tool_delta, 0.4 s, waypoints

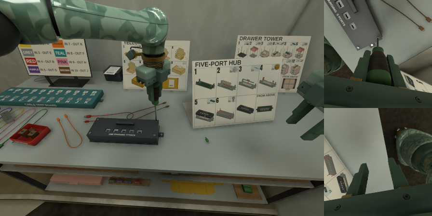R 335 233 186, 0 100 0, -5 0 -100, 38. L -26 273 365, -1 100 1, 67 0 74, 29. Base. Camera 466, 0 68 74, 100 0 0

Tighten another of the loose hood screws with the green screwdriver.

R500500500 L499502505500499609490 B500500500
